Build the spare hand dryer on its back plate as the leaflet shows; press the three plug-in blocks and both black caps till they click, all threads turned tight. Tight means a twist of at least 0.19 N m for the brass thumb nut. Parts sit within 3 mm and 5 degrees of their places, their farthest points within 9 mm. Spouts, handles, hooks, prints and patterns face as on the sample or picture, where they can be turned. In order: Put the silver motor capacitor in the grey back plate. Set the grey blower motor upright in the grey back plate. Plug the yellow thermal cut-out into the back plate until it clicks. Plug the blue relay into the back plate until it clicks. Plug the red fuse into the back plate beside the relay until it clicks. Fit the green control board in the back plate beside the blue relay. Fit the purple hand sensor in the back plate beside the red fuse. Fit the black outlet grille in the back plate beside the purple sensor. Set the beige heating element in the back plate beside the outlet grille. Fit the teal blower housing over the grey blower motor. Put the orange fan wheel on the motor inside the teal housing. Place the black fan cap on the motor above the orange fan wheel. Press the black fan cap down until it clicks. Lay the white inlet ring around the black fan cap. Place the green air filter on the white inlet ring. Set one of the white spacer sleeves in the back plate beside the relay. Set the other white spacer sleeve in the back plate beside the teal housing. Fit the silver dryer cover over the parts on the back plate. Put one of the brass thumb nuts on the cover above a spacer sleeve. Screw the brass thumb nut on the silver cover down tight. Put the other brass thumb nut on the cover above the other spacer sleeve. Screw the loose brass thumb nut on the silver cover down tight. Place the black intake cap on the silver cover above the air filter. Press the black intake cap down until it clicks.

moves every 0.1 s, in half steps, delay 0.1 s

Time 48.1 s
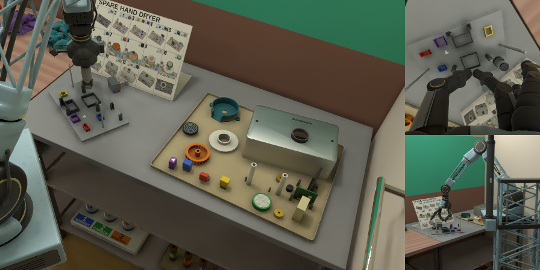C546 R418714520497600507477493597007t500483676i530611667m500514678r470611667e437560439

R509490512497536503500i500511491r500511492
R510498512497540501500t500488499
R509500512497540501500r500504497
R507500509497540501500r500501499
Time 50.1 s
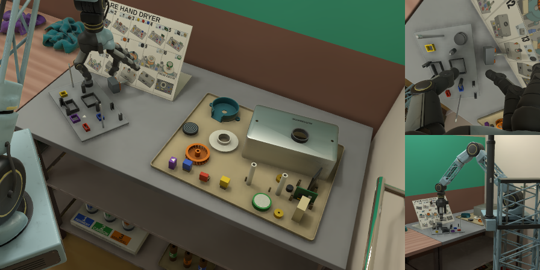C546 R427714531501600499592499539060t500458676i530625657m500540679r470625657e420564448

R509502510498538499500
R509504510498540499500
R509504512498540499500
R507502511499538497500
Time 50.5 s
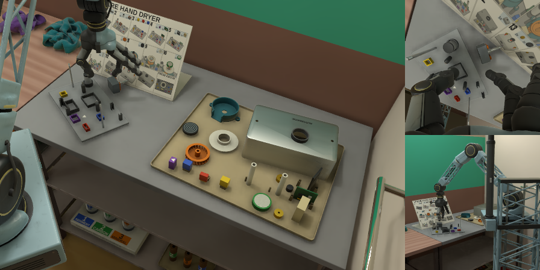C546 R429715533501600498599499511060t500458676i530625657m500540679r470625657e417565450

R509502510499538497500
R509502512499540497500
R509504510499540497500
R509504510499540497500
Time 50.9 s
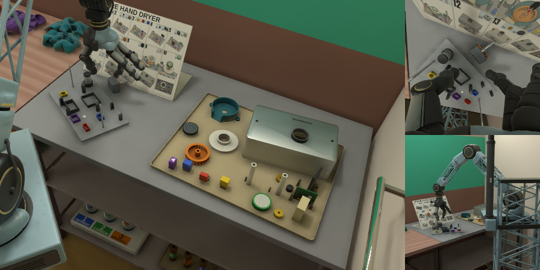C546 R430715535502600497598498483060t500458676i530625657m500540679r470625657e413567453

R509504512501540498500
R509502512501538498500
R509504510499538497500
R509504510499540497500
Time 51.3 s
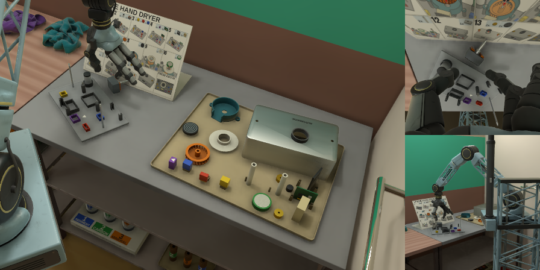C546 R432716538502600496590496456060t500458676i530625657m500540679r470625657e410570456

R509506512499540496500
R509504510499540496500
R507506511499538496500
R509508512499538497500
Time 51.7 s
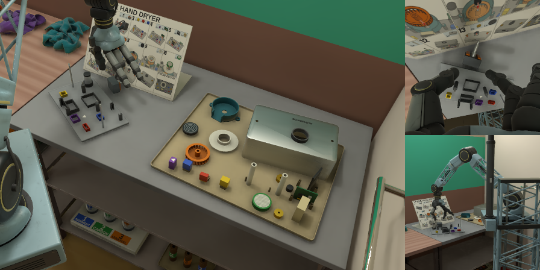C546 R434717540503600494573494432060t500458676i530625657m500540679r470625657e406573459

R509514510501536498500
R506520507501528498500
R503522503501518498500
R501514503501508498500
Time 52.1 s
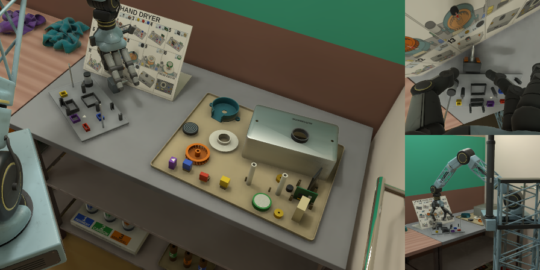C546 R435720542504600493556492417060t500458676i530625657m500540679r470625657e404577462

hold
hold
R501500498500500500500
hold
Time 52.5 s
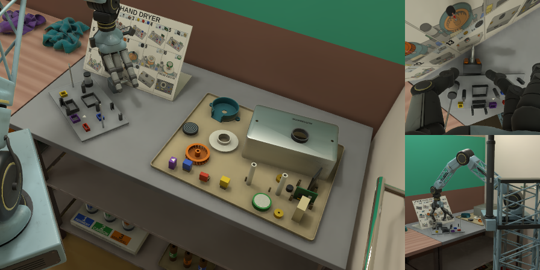C546 R435721542504600494554492416060t500458676i530625657m500540679r470625657e403578463

hold
R501500498
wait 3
R503518499
R504536499501500498500
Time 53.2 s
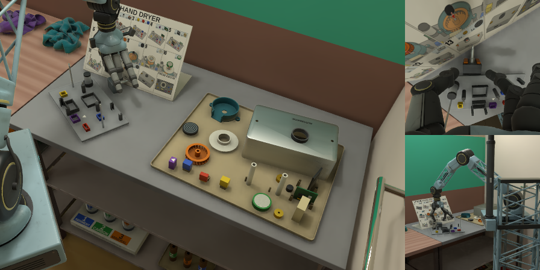C546 R436722542504600493554492416060t500458676i530625657m500540679r470625657e403578463

R504546499
R503540499e510520514
R501522498
R501508498
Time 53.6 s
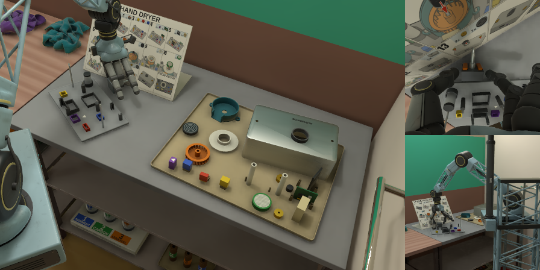C546 R436730542505600493554492416060t500458676i530625657m500540679r470625657e404582466

hold
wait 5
R500498500
hold
hold
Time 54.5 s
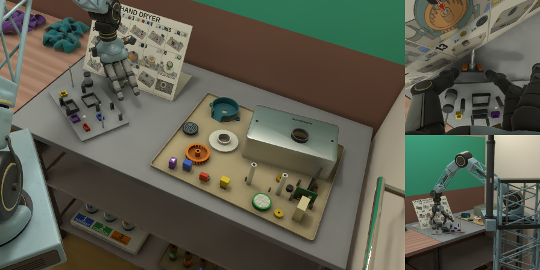C546 R436731542505600494554492416060t500458676i530625657m500540679r470625657e404582466

hold
Rt500504500m500496500
Rt500505500m500494500
Rt500505500
Rt500505500m500494500
Rt500505500m500494500
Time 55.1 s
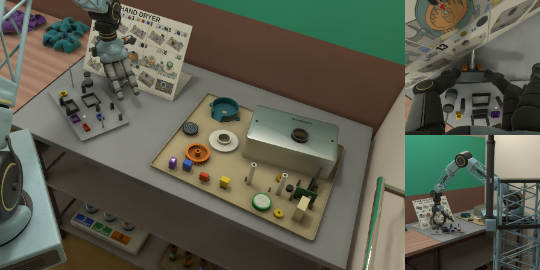C546 R436730542505600494554492416051t500462676i530625657m500535679r470625657e404582466

Rt500505500m500494500
Rt500502499m500495498r500499501
Rt500506498i500495504m500489496r500495504
Rt500511497i500493506m500482494r500493506
Rt500512497i500493506m500482495r500493506
Rt500512497i500492506m500482495r500492506
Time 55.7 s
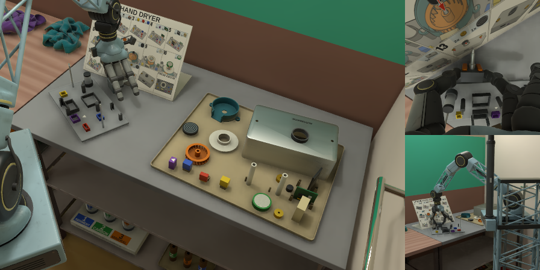C546 R436731542505600494554492416045t500464676i530621660m500532678r470621660e404582466

Ri500492506r500492506
Rt500512497i500492506r500492506
Ri500492505r500492505
Ri500492505r500492505
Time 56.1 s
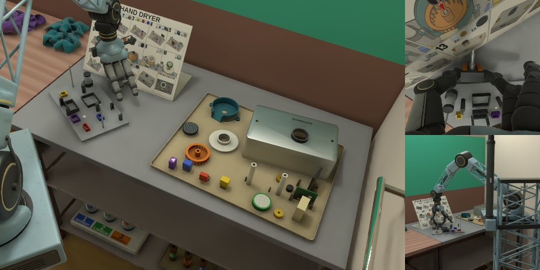C546 R436731542505600494554492416044t500464676i530612667m500532678r470612667e404582466

R500494500i500492505r500492505
R500486500i500492505r500492505
R501472498i500492504
R501460496500498500500
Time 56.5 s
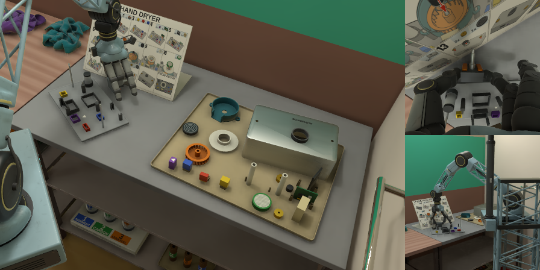C546 R436730542505600494554492416044t500464676i530603673m500532678r470603673e404582466

R505446493501492503500
R511436487504480508500i500497501
R519442477506472513500
R521458472507468515500
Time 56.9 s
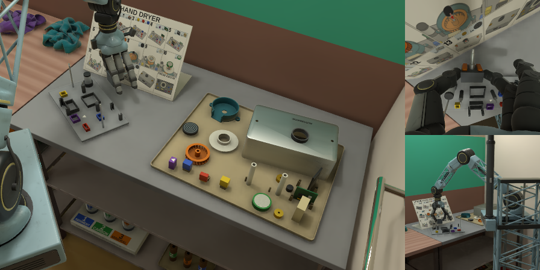C546 R437720541503600495559494420044t500464676i530596675m500532678r470599675e406575461

R521476472508466514500
R520486473508464514500
R521492472510464514500
R521496472510466512500
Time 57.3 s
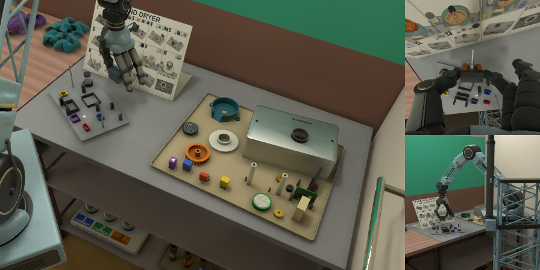C546 R441714535494600500577505436044t500464676i530595676m500532678r470599675e418568453

R521498472512466513500
R519498473512466513500
R523498472513466511500
R521498472513466511500
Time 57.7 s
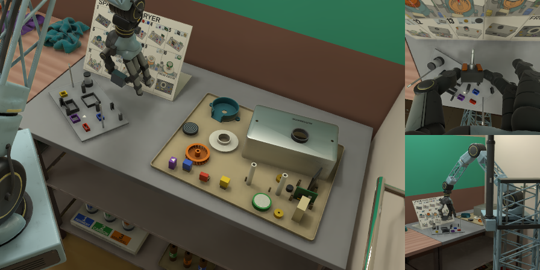C546 R445714530485599506589516458044t500464676i530595676m500532678r470599675e431565446

R521498472516466510500
R523498472516468510500
R521498472516468510500
R519500473516466510500
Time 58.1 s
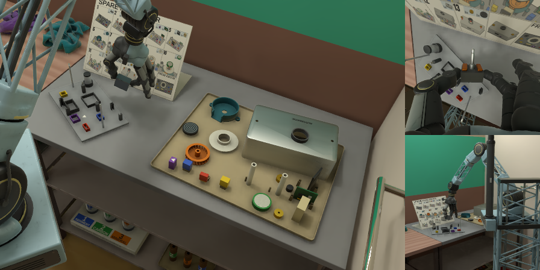C546 R449714524476596511595526483044t500464676i530595676m500532678r470599675e444564439

R521500472518466509500
R522500470518468509500
R521498472519468507500
R521500472521468508500
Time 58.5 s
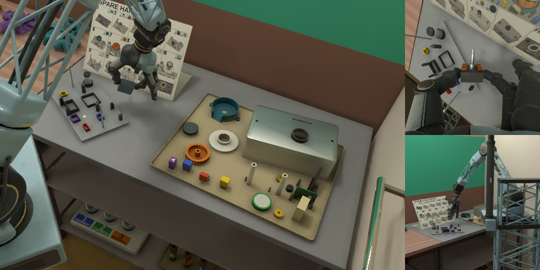C546 R453714519467593516594532509044t500464676i530595676m500532678r470599675e457565431

R521500472521468508500
R521498472521470508500
R519498473521470506500
R519500471523470506500
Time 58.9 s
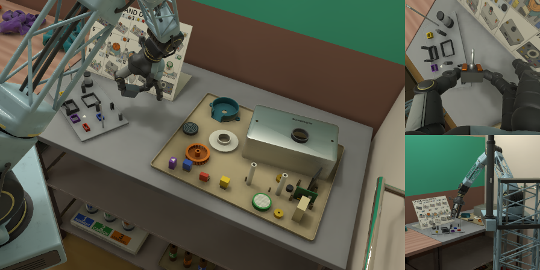C546 R457714514459589521588533535044t500464676i530595676m500532678r470599675e470567422

R522500470523470506500
R523500472523472506500
R520500473526472505500
R520500473526472503500
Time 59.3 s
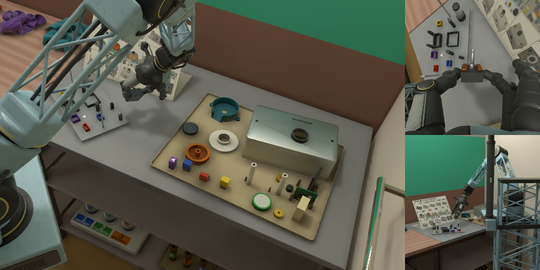C546 R461714508451583525577528558044t500464676i530595676m500532678r470599675e482572412

R522502470526472503500
R519504471526472503500
R519508471526474503500e565552439
R521512472526474503500e563558440
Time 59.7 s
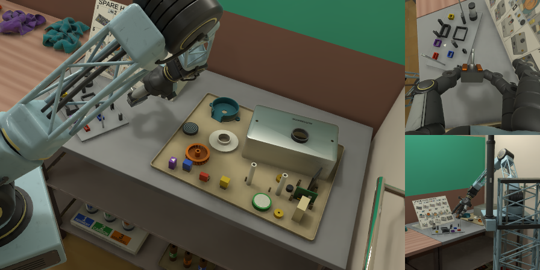C546 R464714503444577530563517576044t500464676i530595676m500532678r470599675e494579401

R520526473528476504500e562568446
R518544475529476502500e562578452
R515558478523482502500
R509560486513490500500
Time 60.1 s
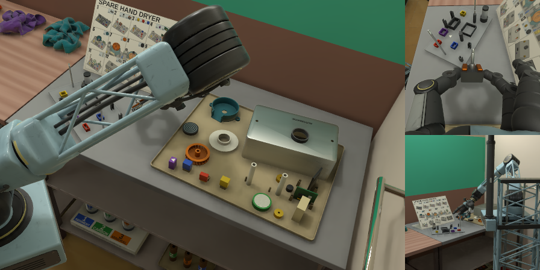C546 R468720497437570534547501588044t500464676i530595676m500532678r470599675e507592390

R504546495
R500522500
R501504498500500500500
hold
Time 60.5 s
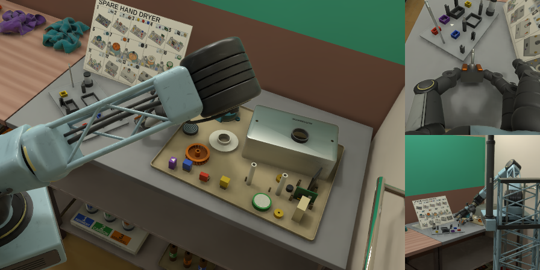C546 R469729496435567535543496590044t500464676i530595676m500532678r470599675e513602388

hold
R500506500501500503500
R501512498502500505500
R501512498
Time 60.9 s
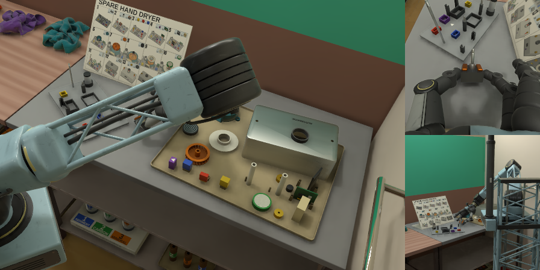C546 R469729496434567535543496590044t500464676i530595676m500532678r470599675e513603388

hold
hold
hold
R505502498498500495500t500511497m500485496
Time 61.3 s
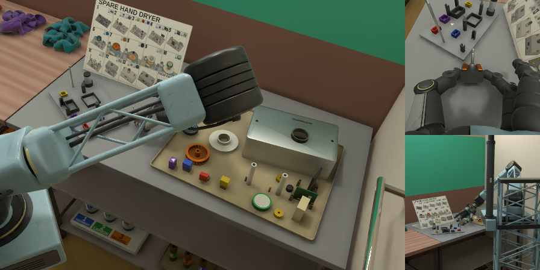C546 R469731496433565535543496590044t500464676i530595676m500532678r470599675e515605387

R510506495496500492500t500509498m500488497
R513510494501500503500t500507498m500490498
R515516493508500518500t500506499m500492499
R518520492512500530500t500505499i500501500m500493499r500501499
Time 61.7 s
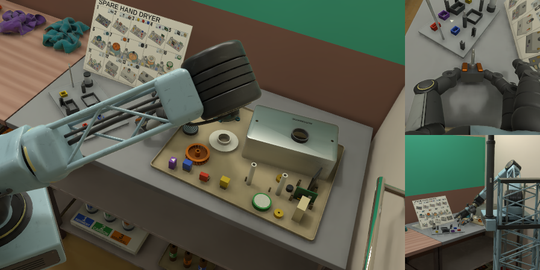C546 R471731495434567535543496590045t500464675i530595676m500532678r470599675e514604388

R513520494514500533500t500504499i500503499m500493499r500502498
R510520495512502532500i500505497m500493499r500503498
R508524496506502530500t500503500i500506497
R506520500501500522500i500507496r500504498
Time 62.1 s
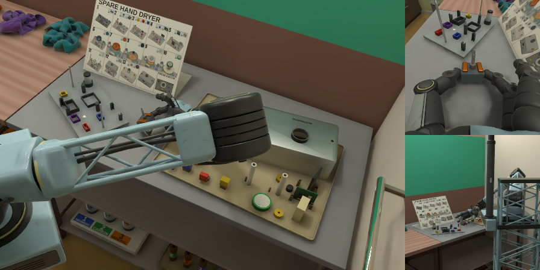C546 R473733494423548541544494590046t500464675i530597675m500533678r470601674e523624378

R504518501i500507497r500505497
Ri500506497m500494498r500506497
Rr500507496
R502514505487502506500t500503500m500496499r500505497
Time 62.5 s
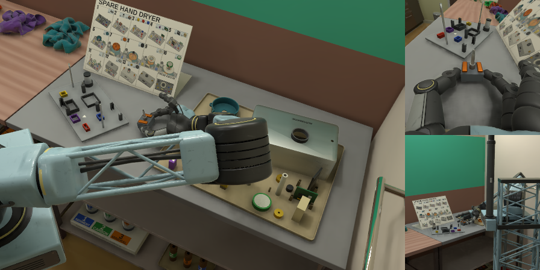C546 R473734493420541543543491590046t500463676i530606671m500533679r470602673e525632374

R503506503490500498500t500501500i500499500m500499500r500501499
R503498499493500491500t500499500i500498501m500500501r500499500
R501496498490500488500m500501500
R501494498488500487500t500499500r500501500
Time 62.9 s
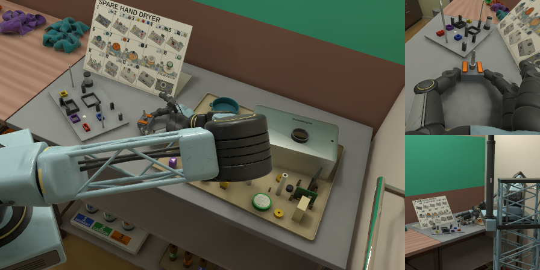C546 R474734493421545543543489590048t500463676i530606671m500534679r470600673e524629374

R499494502488500487500t500499500m500501500r500501500
R499496502490502488500t500497500m500503500
Rt500494500i500507496m500507500r500508496
R500498500497500497500t500495500i500513491m500506500r500515490
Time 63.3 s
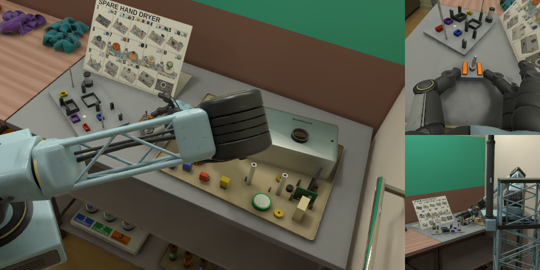C546 R474733493426555540542491590050t500461676i530605671m500535679r470602673e521618379

Rt500498500i500515490r500515490
R498500499i500512491m500501500r500512491
R499500497t500502500i500509493m500497500r500511491
R501492498m500497499
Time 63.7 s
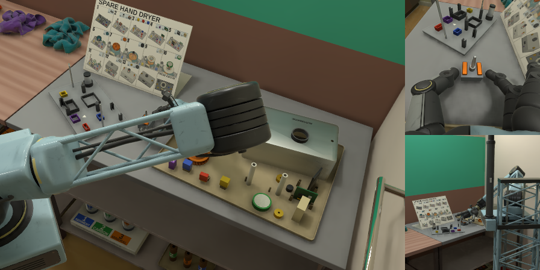C546 R474733493427556539542492590060t500457676i530620661m500540679r470617663e520617380

R500482500t500508498i500500499m500487497r500502498
R497474501492504499500t500502500i500501499m500498500r500502498
R497474501484510496500t500503499m500496499r500501499
R497474503476514495500t500500501m500504501
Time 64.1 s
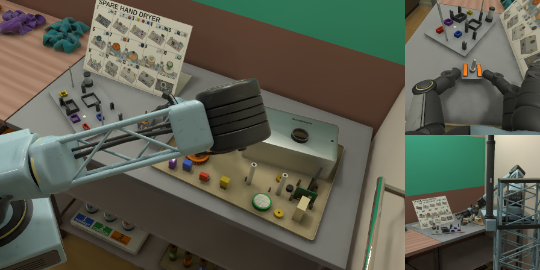C546 R474730493428557539543494590047t500462675i530621660m500532677r470623658e519613380

R495478502470518493500i500504496
R497480503469522493500i500503497
R495482502469522493500
R496482501469522493500
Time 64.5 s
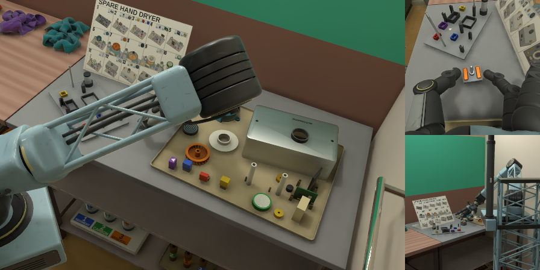C546 R473726493435567535554508584051t500462676i530622659m500536678r470624657e511598387

R495482502469524491500
R495482502472524490500
R495484502472524490500
R497484503472526490500
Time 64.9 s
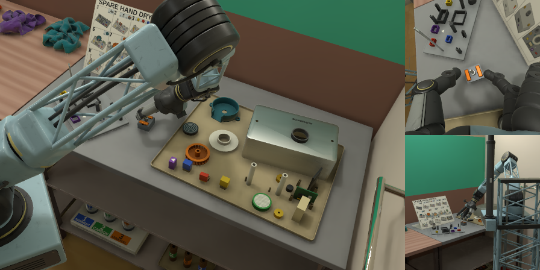C546 R472722494444577530568522570051t500462676i530622659m500536678r470624657e499582396

R494484504472526490500
R493484502474528488500
R495486502476528489500
R497486503477528487500
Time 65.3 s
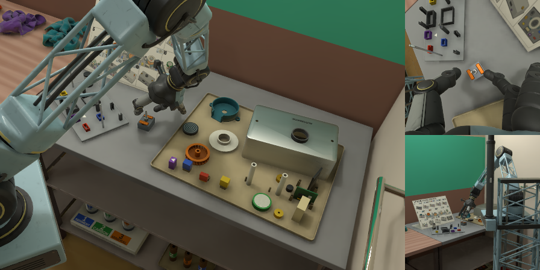C546 R472720494455586524582528551051t500462676i530622659m500536678r470624657e484570406

R495486502477528487500
R493486502478530485500
R493486502478530485500
R495486502480530484500
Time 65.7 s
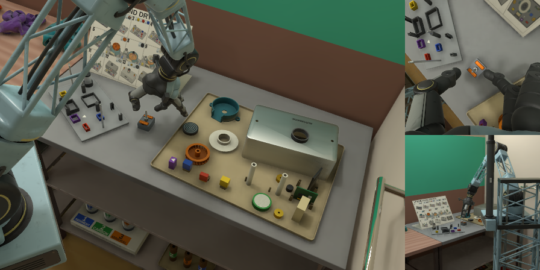C546 R471717494468593518592527527051t500462676i530622659m500536678r470624657e469562414

R494486504480530484500
R495488502482530485500
R495488502483532483500
R495488502485532484500
